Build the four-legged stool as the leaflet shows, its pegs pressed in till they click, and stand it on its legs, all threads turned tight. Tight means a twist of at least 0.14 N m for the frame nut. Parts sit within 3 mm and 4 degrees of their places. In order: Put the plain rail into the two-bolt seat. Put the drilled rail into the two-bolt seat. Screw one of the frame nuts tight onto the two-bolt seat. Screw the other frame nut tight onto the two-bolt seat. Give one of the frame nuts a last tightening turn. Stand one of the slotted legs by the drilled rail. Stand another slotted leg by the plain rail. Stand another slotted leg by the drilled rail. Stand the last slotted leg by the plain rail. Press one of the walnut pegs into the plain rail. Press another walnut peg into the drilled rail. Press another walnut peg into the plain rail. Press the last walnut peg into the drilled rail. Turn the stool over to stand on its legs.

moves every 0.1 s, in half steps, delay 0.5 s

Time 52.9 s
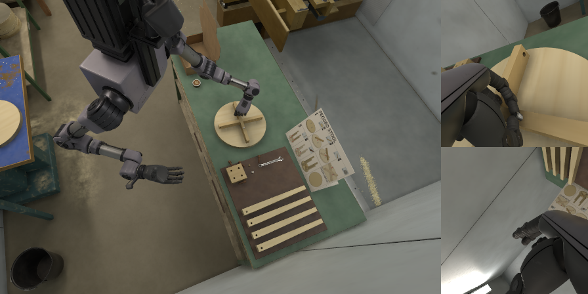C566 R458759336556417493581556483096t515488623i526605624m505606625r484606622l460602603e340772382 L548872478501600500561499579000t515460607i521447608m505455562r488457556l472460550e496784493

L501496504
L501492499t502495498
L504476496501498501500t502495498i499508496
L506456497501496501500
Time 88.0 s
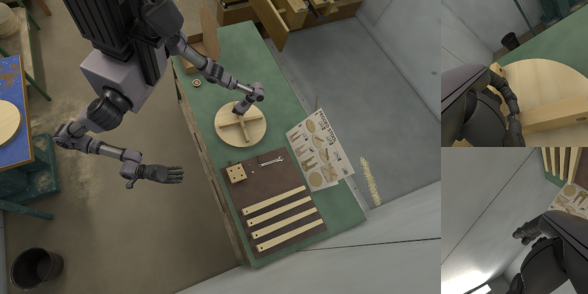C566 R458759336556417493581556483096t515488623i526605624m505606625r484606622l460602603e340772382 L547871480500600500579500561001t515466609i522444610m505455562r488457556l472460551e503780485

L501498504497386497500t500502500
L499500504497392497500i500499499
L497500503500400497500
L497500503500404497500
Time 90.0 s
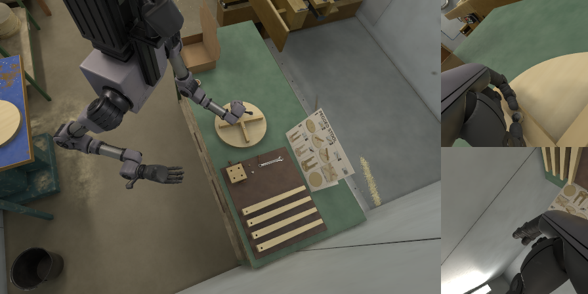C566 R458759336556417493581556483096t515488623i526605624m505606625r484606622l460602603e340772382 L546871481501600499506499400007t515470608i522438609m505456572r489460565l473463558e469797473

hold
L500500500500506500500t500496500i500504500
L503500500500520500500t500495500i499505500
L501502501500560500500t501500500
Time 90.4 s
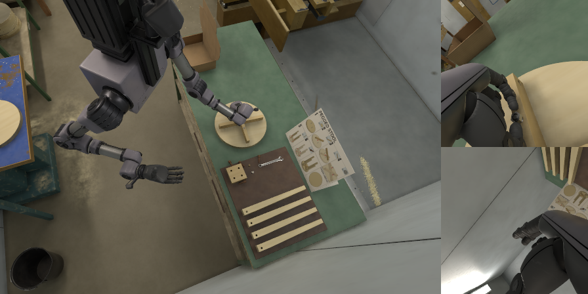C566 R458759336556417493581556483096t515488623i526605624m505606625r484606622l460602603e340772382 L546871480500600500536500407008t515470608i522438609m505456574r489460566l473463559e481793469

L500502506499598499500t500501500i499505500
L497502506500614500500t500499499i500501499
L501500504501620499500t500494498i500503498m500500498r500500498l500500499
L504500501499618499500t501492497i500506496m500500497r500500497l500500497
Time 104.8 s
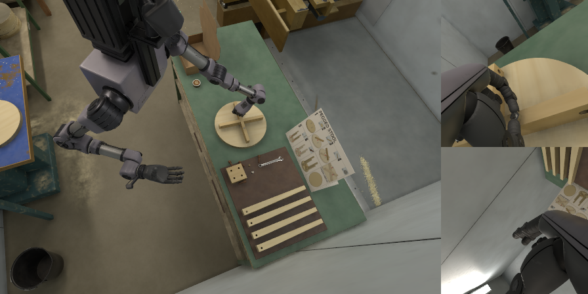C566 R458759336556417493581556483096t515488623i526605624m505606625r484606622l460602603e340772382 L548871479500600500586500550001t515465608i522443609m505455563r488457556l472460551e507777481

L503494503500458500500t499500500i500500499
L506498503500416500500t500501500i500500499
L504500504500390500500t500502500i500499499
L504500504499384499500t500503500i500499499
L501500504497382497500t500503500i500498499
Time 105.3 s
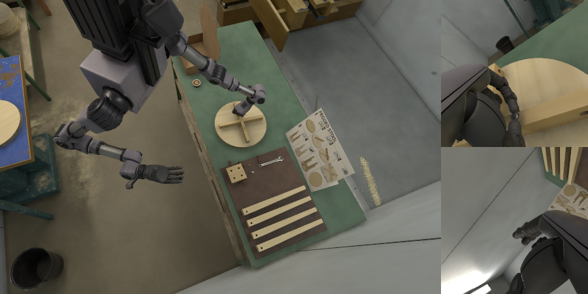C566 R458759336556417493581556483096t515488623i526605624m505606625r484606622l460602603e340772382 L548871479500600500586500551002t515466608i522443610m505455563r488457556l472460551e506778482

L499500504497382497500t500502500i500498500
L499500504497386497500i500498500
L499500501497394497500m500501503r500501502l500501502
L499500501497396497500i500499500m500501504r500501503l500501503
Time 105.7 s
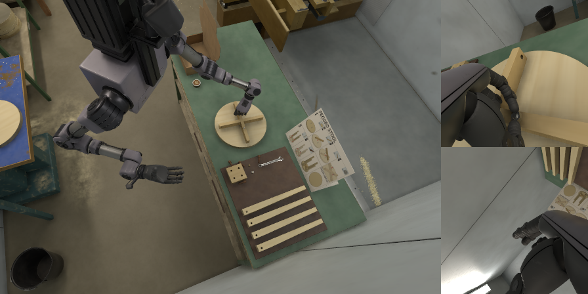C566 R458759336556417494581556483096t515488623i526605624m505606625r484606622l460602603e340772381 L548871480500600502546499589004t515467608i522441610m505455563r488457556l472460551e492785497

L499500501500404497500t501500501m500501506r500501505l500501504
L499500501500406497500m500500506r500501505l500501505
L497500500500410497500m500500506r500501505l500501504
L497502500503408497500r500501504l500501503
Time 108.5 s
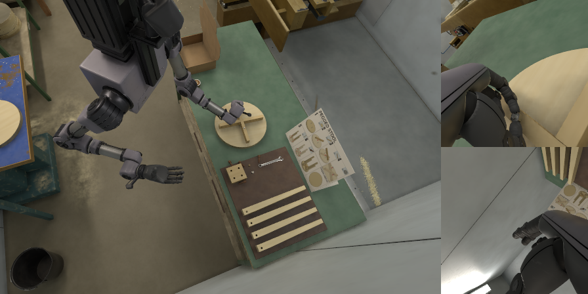C566 R458759336556417493581556483096t515488623i526605624m505606625r484606622l460602603e340772382 L547871481499600500472500404003t515468609i522443610m505457574r489460566l473462559e464798475

L503498500497594497500m500500497r500500497l500500498
L503498500499590499500
L501498499497592500500m500500497r500499497l500499498
L501498499497592500500
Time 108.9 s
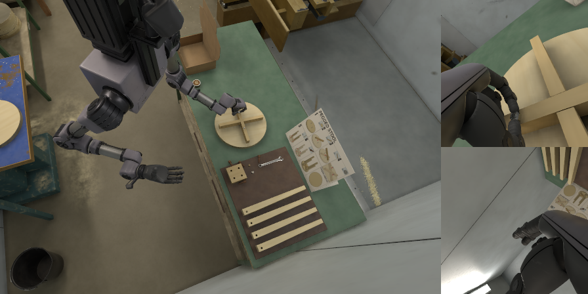C566 R458759336556417494581556483096t515488623i526605624m505606625r484606622l460602603e340772381 L547871481498600500408499460001t515466608i522443609m505457571r489460563l473462556e450798490

L501500499499594501500
L500500497499600501500m500499498r500499499l500499498
L500498497497604503500
L500498497497610503500
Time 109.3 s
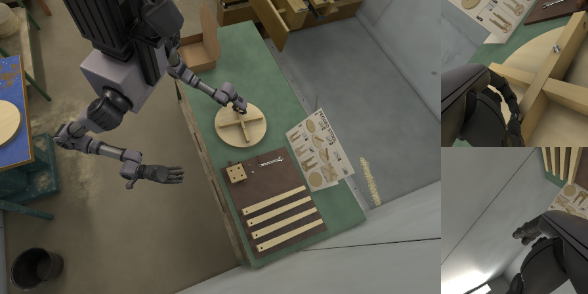C566 R458759336556417494581556483096t515488623i526605624m505606625r484606622l460602603e340772381 L548871481500600501406500533000t515465608i522443609m505457567r489460559l473462554e451795505

L500498497499616501500m500499499r500498499l500499499
L497498497500618503500
L496498499500618503500
L496498499500614503500
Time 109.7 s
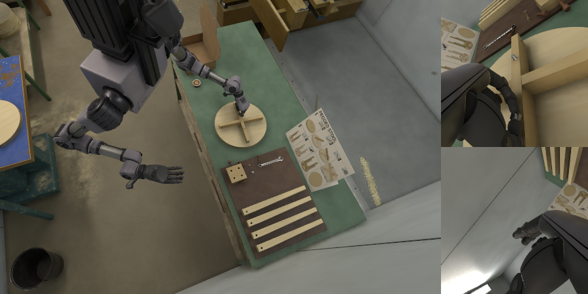C566 R458759336556417493581556483096t515488623i526605624m505606625r484606622l460602603e340772382 L549871480501600501451499587000t515465608i522444609m505456565r488459557l473461552e466790513

L497498500501598504500
L499496499503558503500
hold
L499498501501504501500
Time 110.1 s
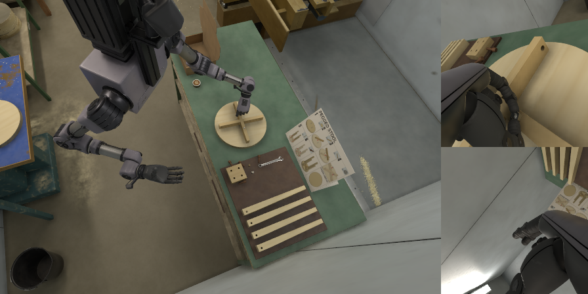C566 R458759336556417493581556483096t515488623i526605624m505606625r484606622l460602603e340772382 L548872479501600500534499594001t515465608i522444609m505455563r488457556l472460551e488787501

hold
hold
L501498501500492500500t502495498i500506497
L501496501500480500500t501499499i500502499
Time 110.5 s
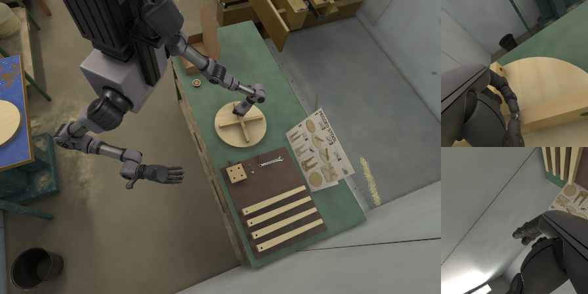C566 R458759336556417493581556483096t515488623i526605624m505606625r484606622l460602603e340772382 L548871479501600499586500552001t515465607i522443609m505455563r488457556l472460551e506778482

L503498503500444500500t500501500i500499500
L506500503500408500500
L503500506500390500500t500501500i500499499
L503498503499388499500t500502500
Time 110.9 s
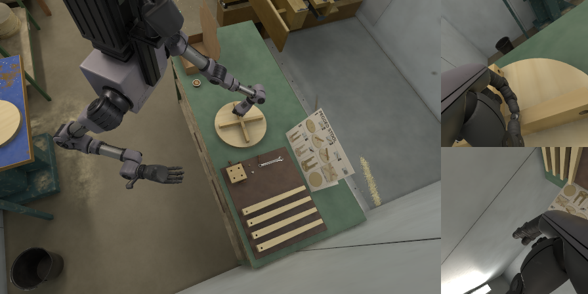C566 R458759336556417493581556483096t515488623i526605624m505606625r484606622l460602603e340772382 L548871479500600500587500550001t514466608i522444610m505455563r488457556l472460551e507777481

L503498503499388499500t500504500i500498499
L501500504497390497500i500497499
L500500506497392497500t500502500
L497500503499394499500i500498500m500501502r500501502l500501501
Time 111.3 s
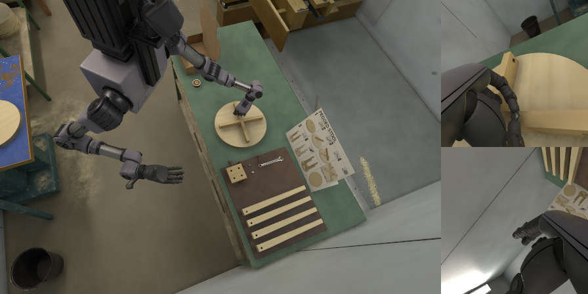C566 R458759336556417494581556483096t515488623i526605624m505606625r484606622l460602603e340772381 L548871479500600501559499581003t515466608i522441610m505455563r488457556l472460551e497784493

L499500501499396496500m500501505r500502505l500501504
L499500501499404496500t501500501m500502507r500503506l501503505
L497500500500410497500m500501507r500502507l501502506
L499500499503412497500m500500506r500501505l500501505
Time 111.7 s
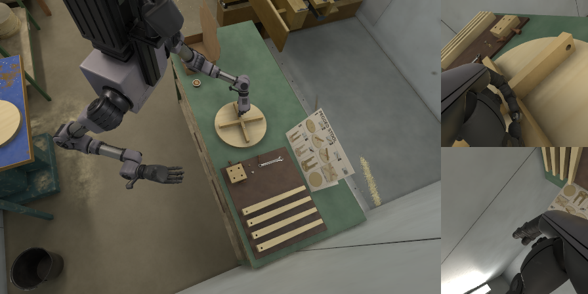C566 R458759336556417494581556483096t515488623i526605624m505606625r484606622l460602603e340772381 L549871480499600501479498598007t514470607i522439609m505455563r488457556l472460551e474789511

L497502500503408497500r500500504
L497502500501406499500m500500502r500500502
L497500497501402499500m500500501l500500501
L499500496503396497500m500500501
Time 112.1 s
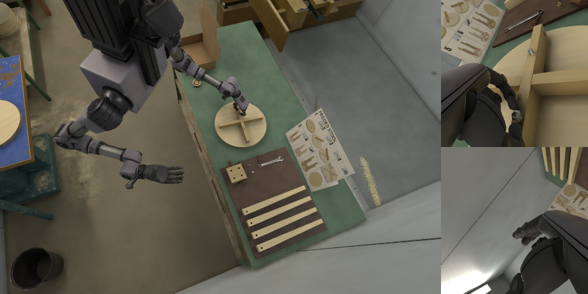C566 R458759336556417493581556483096t515488623i526605624m505606625r484606622l460602603e340772382 L548871481499600500416499555008t515470608i522438609m505456567r488459560l473461554e456793510

L497502497504390499500
L497500497503390500500
L499498496503388500500
L499502496501388501500
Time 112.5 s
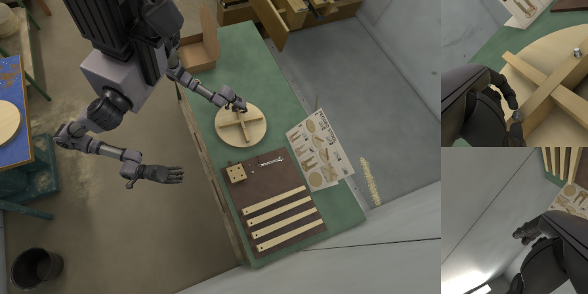C566 R458759336556417493581556483096t515488623i526605624m505606625r484606622l460602603e340772382 L547871482499600499401498489008t515470608i522437609m505457573r489460566l473462559e448797497

L500504494503392503500
L500502497503426503500
L500500497503472503500
hold
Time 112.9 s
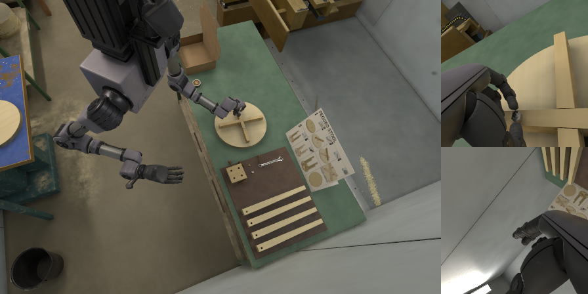C566 R458759336556417493581556483096t515488623i526605624m505606625r484606622l460602603e340772382 L547871481500600499440499420008t515470608i522437609m505457574r489460566l473463559e456799481

hold
L499500499500484500500
L499498499500468500500
L501500499500456500500
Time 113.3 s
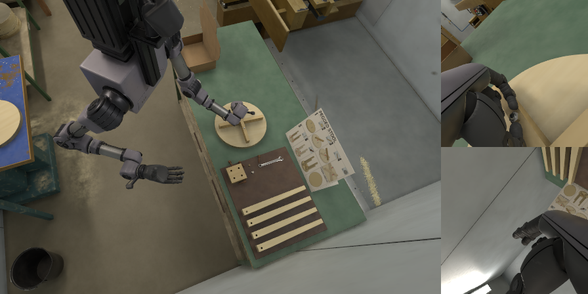C566 R458759336556417493581556483096t515488623i526605624m505606625r484606622l460602603e340772382 L547871480501600499509499400008t515470608i522437609m505457574r489460566l473463559e473795471

L500502500500454500500
L500502500499470501500
hold
hold
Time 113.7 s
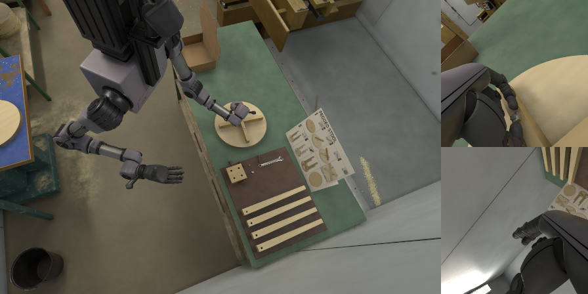C566 R458759336556417493581556483096t515488623i526605624m505606625r484606622l460602603e340772382 L546871480500600500516500401008t516470608i522437609m505457574r489460566l473463559e475794470

L500502500501500501500t500499501i500501501
Lt500496500i500504500
hold
L499502501t500496500i499505500
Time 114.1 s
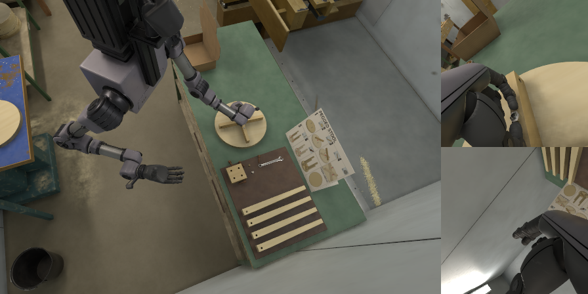C566 R458759336556417493581556483096t515488623i526605624m505606625r484606622l460602603e340772382 L547872480500600500544500410008t515470608i522438609m505457574r489460566l473463559e484791468

Lt500502500i499504500
Lt500502500i500499500
Lt501493497i499506496m500500499r500500499l500500499
Lt502484493i499513492m500500497r500500497l500500497
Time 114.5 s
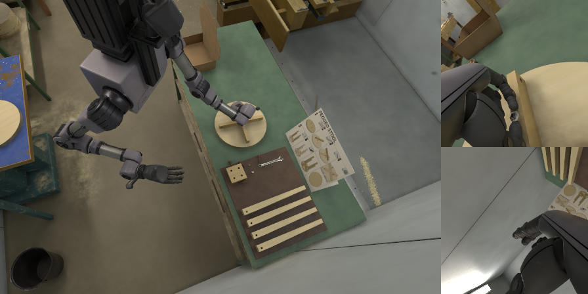C566 R458759336556417493581556483096t515488623i526605624m505606625r484606622l460602603e340772382 L547871480500600500545500411006t515469608i522439610m505457574r489460566l473463559e485791468

L500500500500508500500t503479489i498518487
L500500503499544499500t503481490i498517488m500500497r500500497
L500500503499582499500t504480490i498518488m500500497r500500497l500500498
L499500504500598500500m500500497l500500498
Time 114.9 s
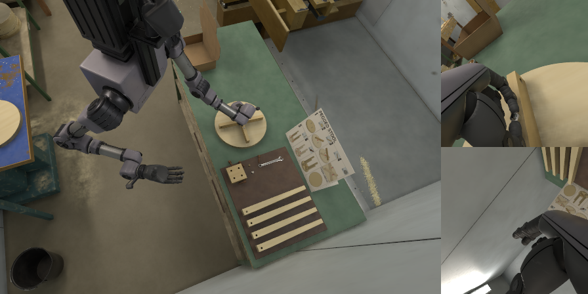C566 R458759336556417493581556483096t515488623i526605624m505606625r484606622l460602603e340772382 L547871480500600500545500410003t515468608i522443609m505457574r489460566l473463559e484791468

L499500504500602500500t506481490m500500497r500500497l500500498
L500500503501606499500m500500497r500499497l500499498
L501500504500604497500
L501500504499604499500m500500497r500499498l500499498
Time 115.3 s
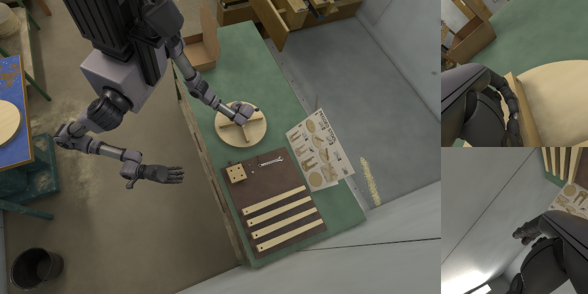C566 R458759336556417493581556483096t515488623i526605624m505606625r484606622l460602603e340772382 L547872480500600500530500405000t513464607i522445608m505456571r489460563l473463557e480793469

L501500504499604499500
L503500503499604499500m500499497r500499498l500499498
L503500503499602499500
L503500503499598499500
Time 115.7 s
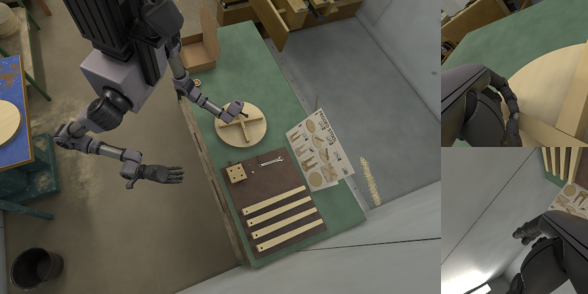C566 R458759336556417493581556483096t515488623i526605624m505606625r484606622l460602603e340772382 L547872481499600500456500410000t513464607i522445608m505456567r489459559l473462554e461798477

L504500501500592500500
L503500500500590500500
L503500500499590499500
L503502500499592501500
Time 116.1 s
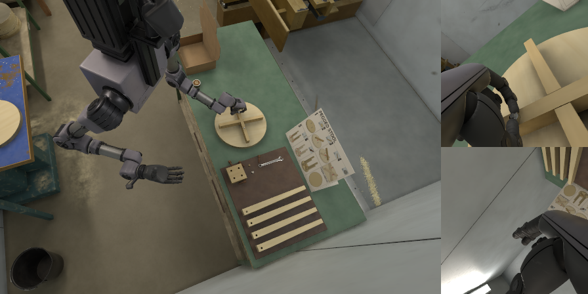C566 R458759336556417494581556483096t515488623i526605624m505606625r484606622l460602603e340772381 L548872481499600500405499468000t513464607i522445608m505456564r488458557l473461552e449798492

L501502499499596501500
L501500499499594501500
L501500499499576501500
L501500499499562501500
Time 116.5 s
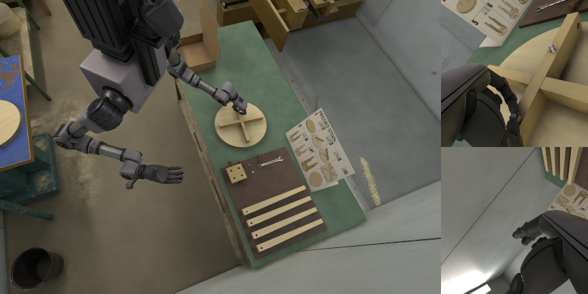C566 R458759336556417493581556483096t515488623i526605624m505606625r484606622l460602603e340772382 L548872481500600501407500538000t514464607i522445609m505455563r488458556l472461551e452795505

L501500499500548500500
L501500499500540500500
L500500500500536500500
L500500500500530500500t506480489r500499500l500499499
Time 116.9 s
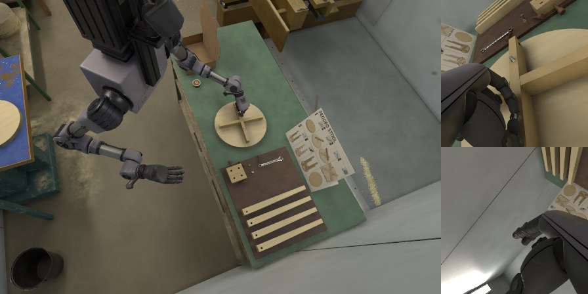C566 R458759336556417493581556483096t515488623i526605624m505606625r484606622l460602603e340772382 L549872480500600500453500589000t514464607i522445609m505455563r488458556l472461551e467790513

L500500500500528500500
L500500500500522500500
L500500500500512500500
hold
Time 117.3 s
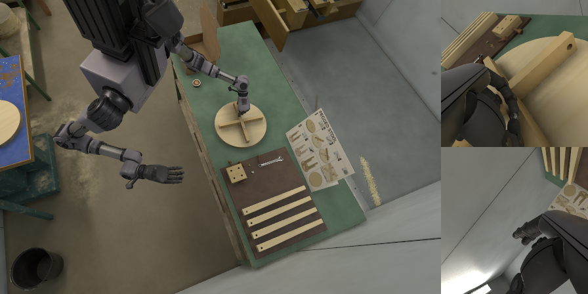C566 R458759336556417493581556483096t515488623i526605624m505606625r484606622l460602603e340772382 L549872480500600500491500600000t515464607i522444609m505455563r488458556l472461551e477789510

hold
Lt503488494i499512493
Lt501498499i500502499
Lt500501500i500499500
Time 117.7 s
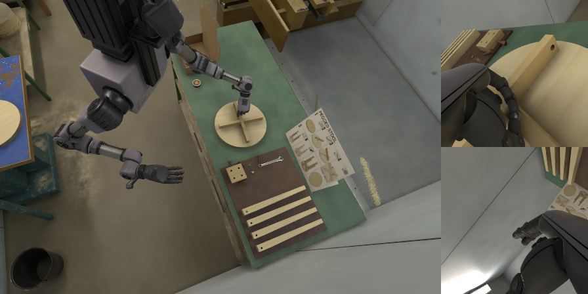C566 R458759336556417493581556483096t515488623i526605624m505606625r484606622l460602603e340772382 L549872480500600500511500599000t515464608i522444609m505455563r488457556l472460550e483788506

hold
Lt500501500i500499500
Lt500501500
Lt500504500i500496500
Lt500505500
Li500496500
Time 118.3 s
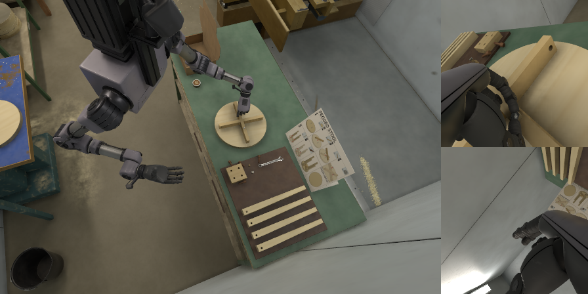C566 R458759336556417493581556483096t515488623i526605624m505606625r484606622l460602603e340772382 L549872480500600500512500599002t515466608i522443609m505455563r488457556l472460550e483788505

Lt500501500i500497500
L500500500500486500500
L501496501500450500500
L500496506501420501500t500499500m500501504r500501503l500501503
L499498504500408500500t500499501m500500506r500501505l500501504
L499500501500404497500m500500506r500501505l500501505
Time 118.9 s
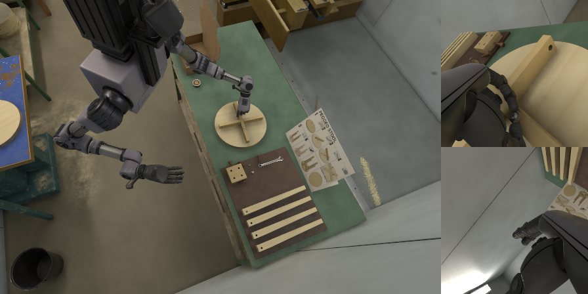C566 R458759336556417493581556483096t515488623i526605624m505606625r484606622l460602603e340772382 L549872480500600500513500599008t515471607i522439609m505455563r488457556l472460550e483788506

L497500500500402497500i500500501m500500506r500501505l500501505
L497500500500404497500m500501505r500501505l500501504
L500498500500406497500m500501504r500502504l500501503
L500498500500408497500m500500502l500501502
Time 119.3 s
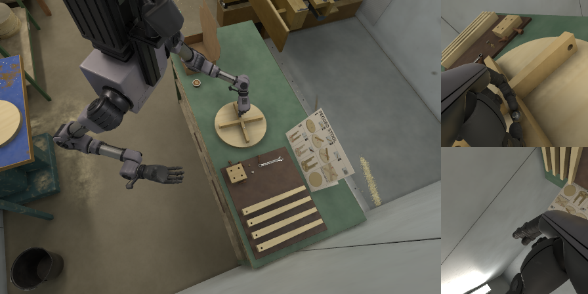C566 R458759336556417493581556483096t515488623i526605624m505606625r484606622l460602603e340772382 L549871481499600501479499598009t515470608i522437609m505456564r488457556l472460551e474789511

L496500499501408499500
L497502497501408499500r500500501
L499504499503406497500
L499504499503414497500
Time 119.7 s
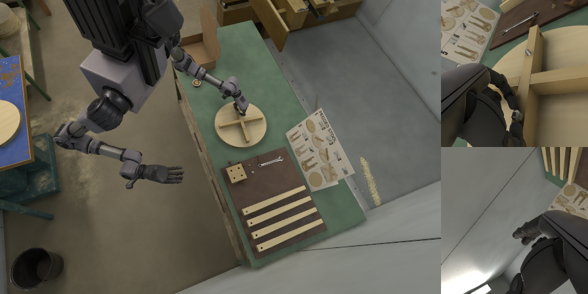C566 R458759336556417493581556483096t515488623i526605624m505606625r484606622l460602603e340772382 L548871481499600500419499559008t515469608i522437610m505456572r489459563l473462557e456793511

L500502497501448499500
hold
L501500501503498500500
hold
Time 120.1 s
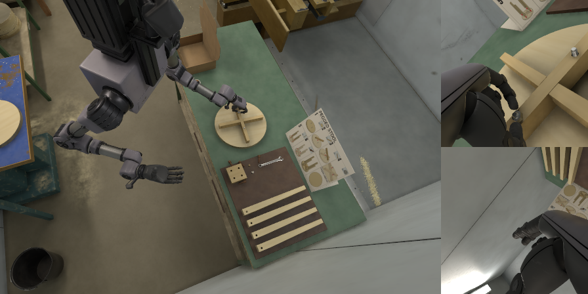C566 R458759336556417493581556483096t515488623i526605624m505606625r484606622l460602603e340772382 L548871481499600499400499492008t515469609i522437610m505457574r489460566l473462559e449797498

hold
Lt500498500i500503500
Lt500495500i499505500
Li499505500
